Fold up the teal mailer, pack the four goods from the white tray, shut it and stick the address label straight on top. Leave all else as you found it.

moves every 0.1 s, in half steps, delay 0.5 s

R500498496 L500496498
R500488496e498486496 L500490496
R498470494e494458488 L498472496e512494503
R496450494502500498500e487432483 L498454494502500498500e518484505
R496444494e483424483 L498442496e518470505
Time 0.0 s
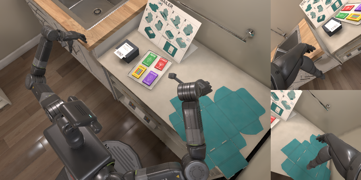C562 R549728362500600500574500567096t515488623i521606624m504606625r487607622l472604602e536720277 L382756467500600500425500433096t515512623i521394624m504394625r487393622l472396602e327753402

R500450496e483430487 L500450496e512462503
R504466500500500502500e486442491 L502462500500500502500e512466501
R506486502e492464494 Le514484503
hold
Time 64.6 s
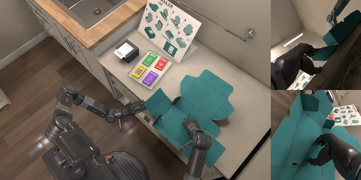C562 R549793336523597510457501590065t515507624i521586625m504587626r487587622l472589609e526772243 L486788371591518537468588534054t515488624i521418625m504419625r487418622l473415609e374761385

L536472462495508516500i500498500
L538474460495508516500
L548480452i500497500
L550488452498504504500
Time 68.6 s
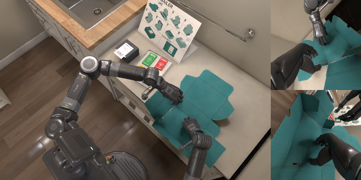C562 R549793335523597510456501590065t515507624i521587625m504587626r487587622l472589609e526772243 L526766372517598513422505562035t515478624i521428625m504428625r487428622l473425609e423712395

L506542506
L504526504
hold
hold
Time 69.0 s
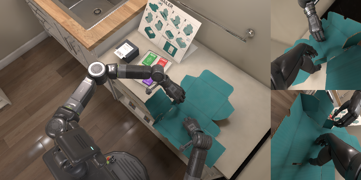C562 R549793336523597510456500590065t515507624i521587625m504587626r487587622l472589609e526772243 L529775376515598510427504568035t515478624i521428625m504428625r487428622l473425609e430721392

hold
hold
hold
L498498502
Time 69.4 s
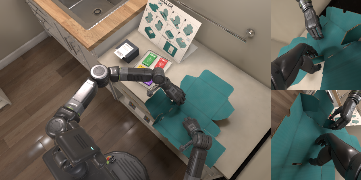C562 R549793336523597510456500590065t515507624i521587625m504587626r487587622l472589609e526772243 L530782377515598510427504568035t515478624i521428625m504428625r487428622l473425609e431726391

hold
L498498500
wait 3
Lt500496500i500503500m500503500r500505500l500504500
Lt500495500i500504500m500504500r500506500l500505500
Li500504500m500504500r500506500l500505500
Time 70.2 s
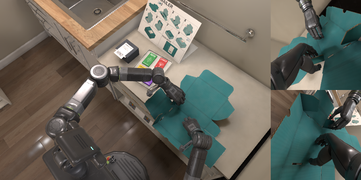C562 R549793336523597510456500590065t515507624i521587625m504587626r487587622l472589609e526772243 L530782377515598510427504568035t515478624i521428625m504428625r487428622l473425609e431725391

Lt500496500i500504500m500504500r500506500l500505500
Lt500496500i500504500m500504500r500506500l500505500
Ri501506501 Lt500496500i500504500m500504500r500506500l500505500
Lt500496500i500504500m500504500r500506500l500505500
Lt500496500i500504500m500504500r500506500l500505500
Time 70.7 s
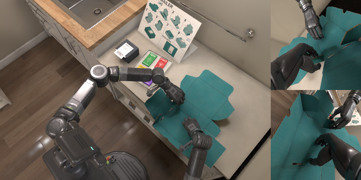C562 R549793336523597510456500590065t515507624i521587625m504587626r487587622l472589609e526772243 L530782377515598510427504568027t515474624i521432625m504432625r487433622l472430609e431725391

Lt500496500i500504500m500504500r500506499l500505500
Lt500496500i500504500m500504500r500506499l500505500
Ri502506499 Lt500496500i500505500m500504500l500505500
Lt500501500i500505500m500504500r501500500l500505500
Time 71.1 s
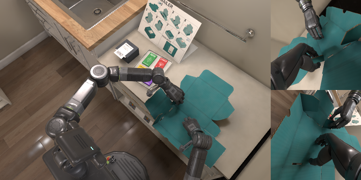C562 R549792335522597510456500590065t515507624i521586626m504587626r487587622l472589609e526772243 L530782377515598510427504568018t515469624i521436625m504436625r487440622l472436609e431725391

Li500505500m500504500
Li500505500m500504500
Li500504500m500504500
Lt500497499i500501499m500499500r499500500
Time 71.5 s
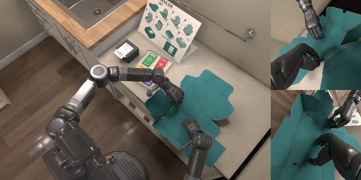C562 R549792335522597511456500590065t515507624i521587626m504587626r487587622l472589609e526772243 L530782377515598510427504568009t515465625i521441625m504441625r487446622l472442609e431725391

Lt500490497i500504498m500501499r499501499
Lt501484495i500506497m500503498r500502499l500504500
Lt501483494i499508497
Lt502485495r501503499
